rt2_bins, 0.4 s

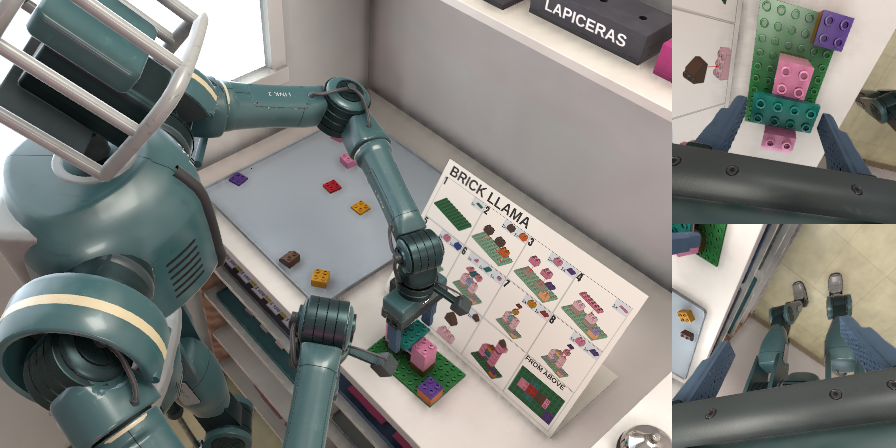R 298 -77 215, -7 26 -96, -5 -96 -26, 110. L 446 105 83, 0 0 -100, -71 -70 0, 74. Base. Camera 347 -661 1120, -3 70 -71, 100 3 -1

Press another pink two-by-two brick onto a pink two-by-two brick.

0 128 128 128 128 128 128 0 126 134 147 128 128 129 82 128 128 128
